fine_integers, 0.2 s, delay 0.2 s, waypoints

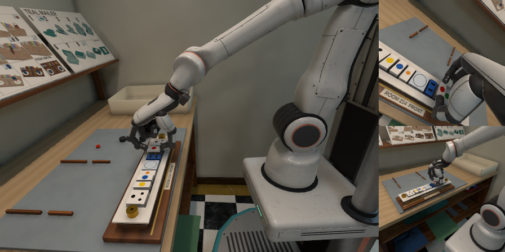R 495 -29 75, 0 0 -100, 100 -9 0, 21, tips 24 38 154, 24 97 156, 9 63 91, -14 60 82, -31 58 74. Base. Camera 371 519 429, 1 -90 -45, -100 2 -6
49478,-2891,7495,23200,21168,48,2069,2385,3823,15409,2379,9701,15591,912,6343,9109,-1419,5984,8156,-3073,5847,7395,0,0,0

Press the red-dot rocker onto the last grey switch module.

49287,-2887,7229,23012,21372,37,581,2396,4109,15329,2459,9464,15496,910,6345,9100,-1468,5968,8139,-2994,5800,7443,-5,-43,0
